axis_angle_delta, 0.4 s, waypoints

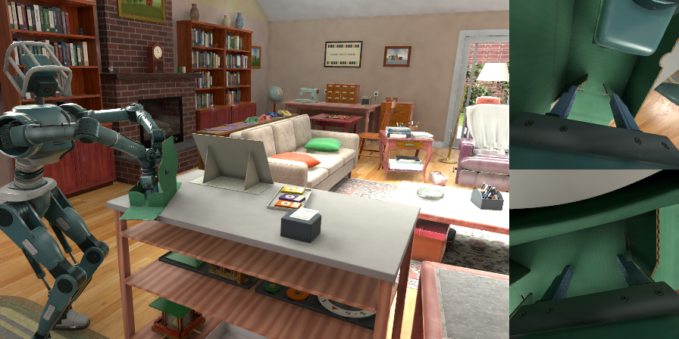R 529 -34 16, 10 0 -99, 2 -100 0, 80. L 521 100 80, 1 1 -100, -100 -2 -1, 61. Base. Camera 1056 -1677 608, -4 97 -26, 100 4 2

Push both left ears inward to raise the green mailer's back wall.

right position: -0.5 -0.1 5.2; rotation: 0.27 0.96 0.03 0.2; gripper: 5.0
left position: -0.1 0.3 -1.6; rotation: 0.33 0.94 -0.12 1.2; gripper: 6.2
base: 0.0 0.0 0.0
